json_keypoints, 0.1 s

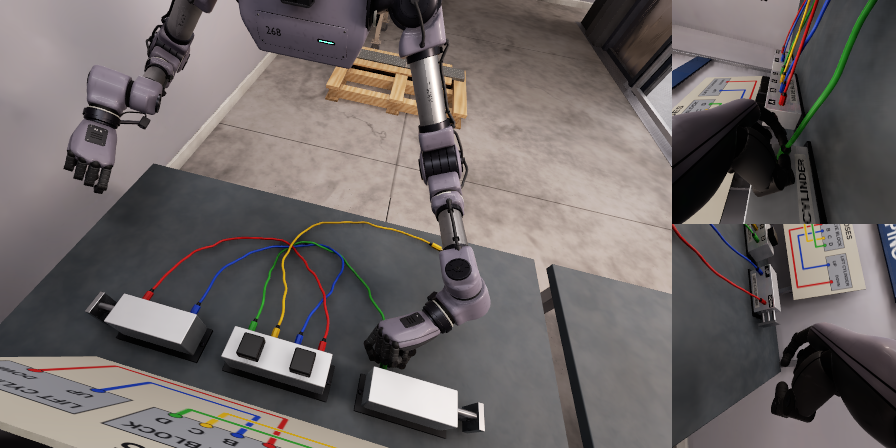R 433 -381 161, 47 -40 -79, 76 63 13, 11, tips 15 28 109, 23 65 110, 5 44 74, -11 40 66, -27 37 59. L 607 341 51, 70 -10 -71, -13 96 -26, 2, tips 15 -34 108, 22 -57 109, 5 -45 62, -12 -43 56, -28 -41 51. Base. Camera 778 227 700, -60 -8 -79, -24 97 9
{"right": {"points": [377.1, -333.3, 255.9, 421.3, -391.1, 159.1, 445.2, -371.2, 163.3], "thumb": [15.3, 27.9, 108.5], "index": [22.5, 65.1, 109.9], "middle": [5.0, 43.5, 74.2], "ring": [-11.3, 40.3, 65.6], "little": [-27.0, 37.3, 59.5]}, "left": {"points": [523.7, 352.9, 136.0, 606.0, 351.7, 48.0, 608.9, 330.5, 53.8], "thumb": [15.3, -33.5, 107.8], "index": [21.7, -56.7, 109.3], "middle": [5.0, -44.7, 62.1], "ring": [-11.8, -43.4, 55.6], "little": [-27.9, -40.7, 50.6]}, "base": [0.0, 0.0, 0.000]}

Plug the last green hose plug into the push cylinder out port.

{"right": {"points": [380.6, -333.1, 256.9, 424.8, -390.9, 160.2, 448.9, -370.8, 164.4], "thumb": [15.3, 27.8, 108.5], "index": [23.0, 66.0, 109.4], "middle": [5.0, 43.4, 73.7], "ring": [-11.6, 40.6, 65.0], "little": [-27.0, 37.3, 59.6]}, "left": {"points": [538.9, 353.0, 139.3, 622.2, 351.4, 52.3, 624.9, 331.8, 57.7], "thumb": [19.4, -56.5, 95.1], "index": [19.7, -34.5, 92.3], "middle": [5.0, -44.8, 62.0], "ring": [-11.7, -43.5, 55.6], "little": [-27.7, -40.8, 50.6]}, "base": [0.2, 0.0, 0.000]}
